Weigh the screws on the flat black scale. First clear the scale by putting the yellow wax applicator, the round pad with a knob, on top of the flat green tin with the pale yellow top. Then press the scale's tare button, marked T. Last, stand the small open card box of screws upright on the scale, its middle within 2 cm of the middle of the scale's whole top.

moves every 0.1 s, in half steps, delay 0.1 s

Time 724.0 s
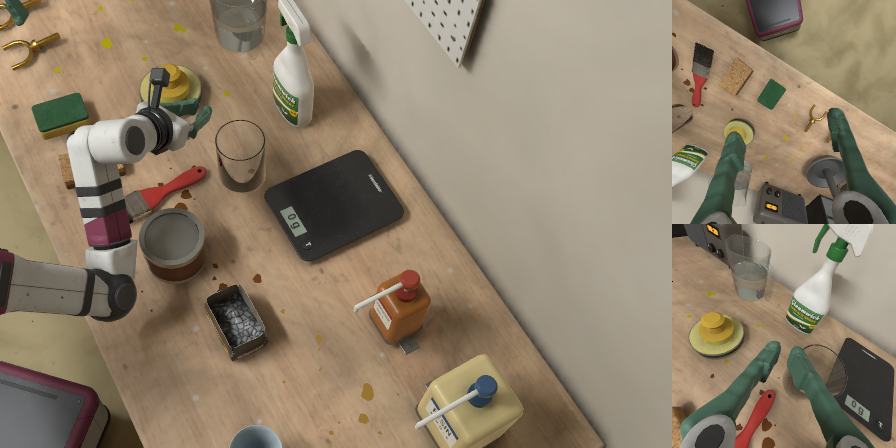C561 R470786457546556569583500444005e443794369 L383753482500600500403500526100e337714446

R574500422498518501500
R576500429498518501500
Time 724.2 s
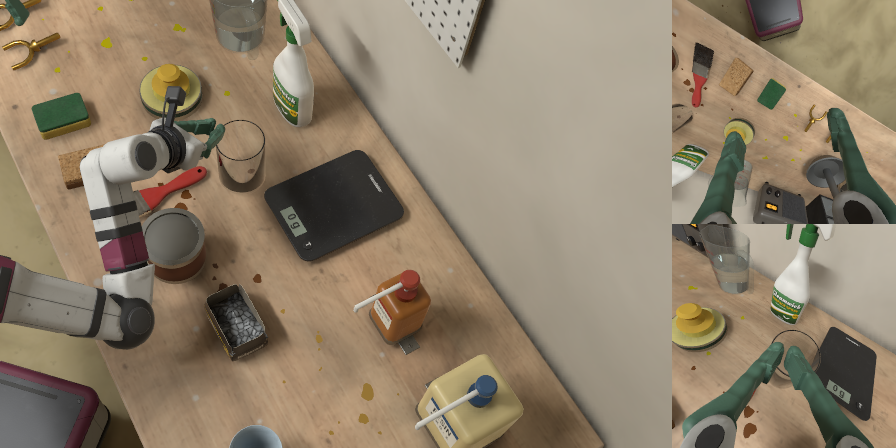C561 R478786448550556565579500439000e452784356 L383753482500600500403500526100e337714446

R581500434498518500500
R586502437498518500500
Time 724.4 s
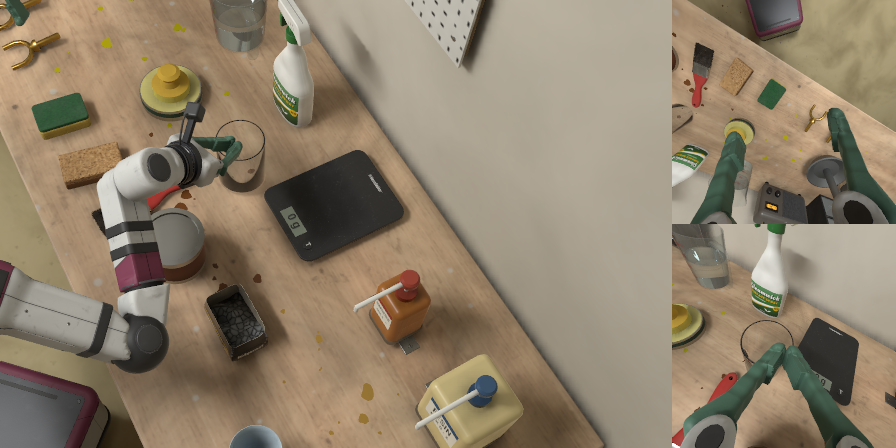C561 R487786440555557561575500433000e457770346 L383753482500600500403500526100e337714446

R586510439498518501500
R585518443500516502500
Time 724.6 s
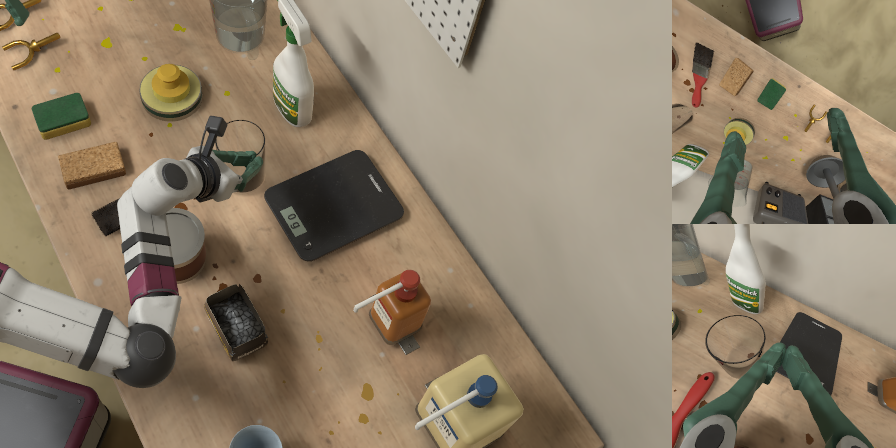C561 R497787434559558557570500429000e460757340 L383753482500600500403500526100e337714446

R577538447500512502500
R568556453498508500500
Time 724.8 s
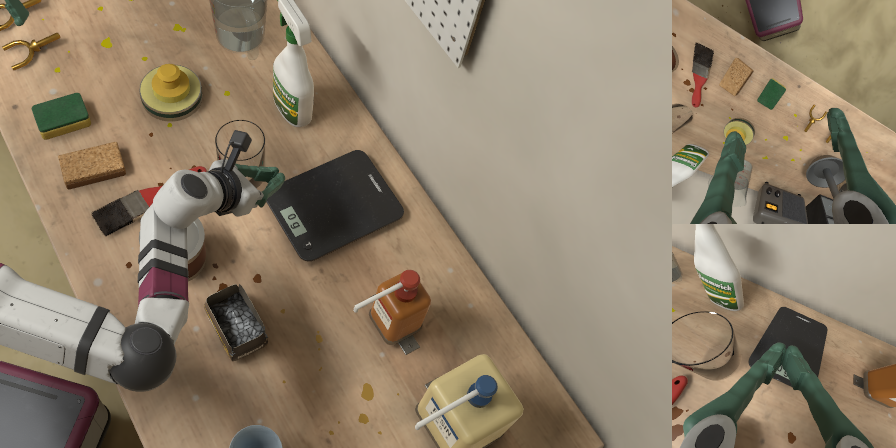C561 R506789427561558554566500425000e460752337 L383753482500600500403500526100e337714446

R555576462498502500500
R538588473500496500500
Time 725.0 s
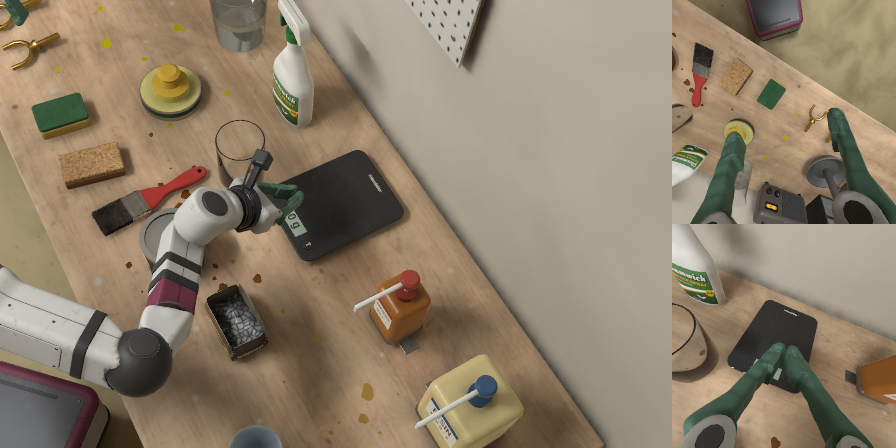C561 R513797423562559552564500423000e458760336 L383753482500600500403500526100e337714446

R521586483500492500500
R508574492500492498500
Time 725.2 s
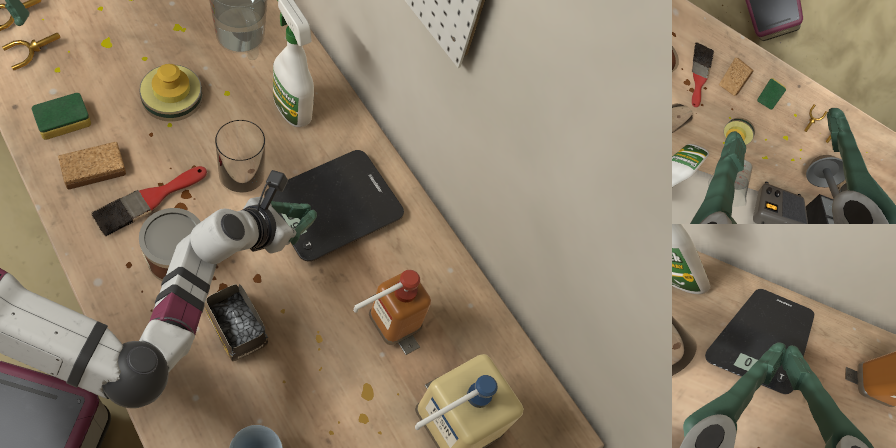C561 R517807420561559553566500425000e455769336 L383753482500600500403500526100e337714446

R501554496500494498500
R498534500500494500500
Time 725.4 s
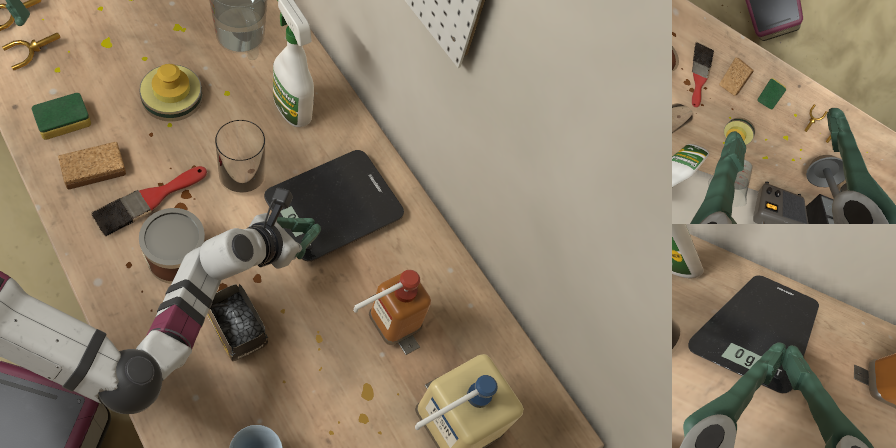C561 R517814419559559555568500427000e452775337 L383753482500600500403500526100e337714446

R498518500
R500506500
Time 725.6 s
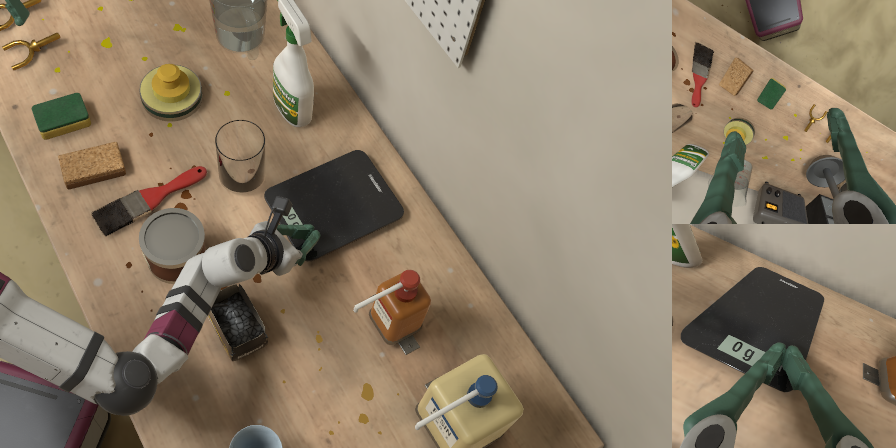C561 R517817419558559556570500428000e451777337 L383753482500600500403500526100e337714446

hold
hold
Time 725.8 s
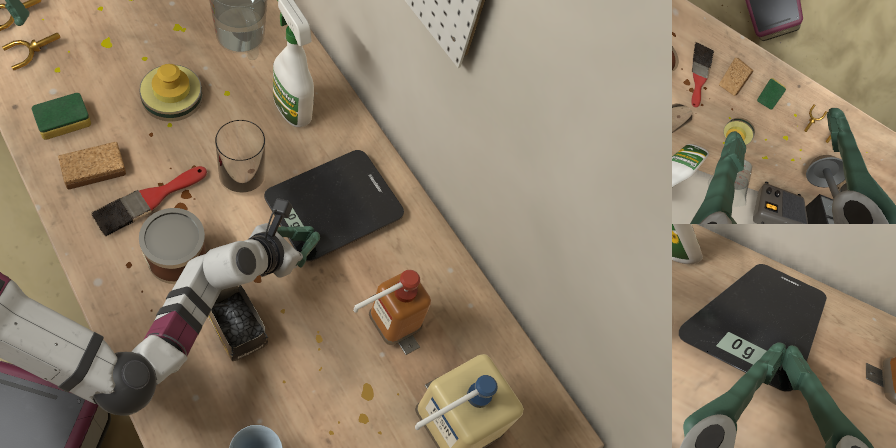C561 R517817419558559556570500428000e451777337 L383753482500600500403500526100e337714446

hold
R500504500
R500508502
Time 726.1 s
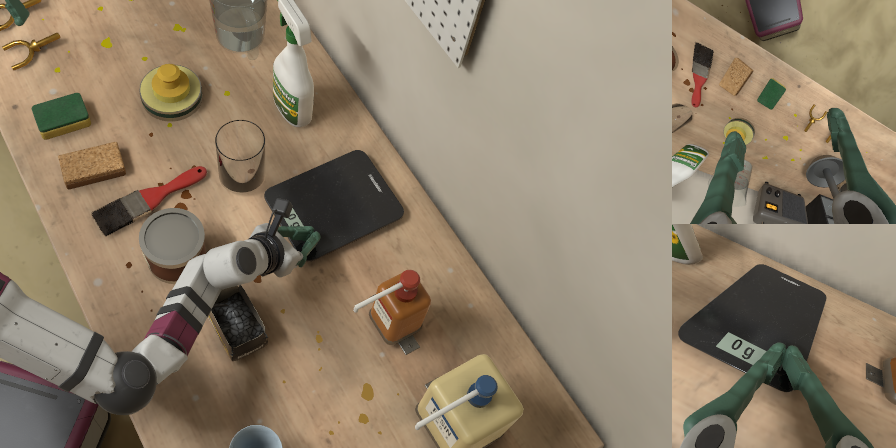C561 R517817419558559556570500428000e451777337 L383753482500600500403500526100e337714446

R500510502
R500510500
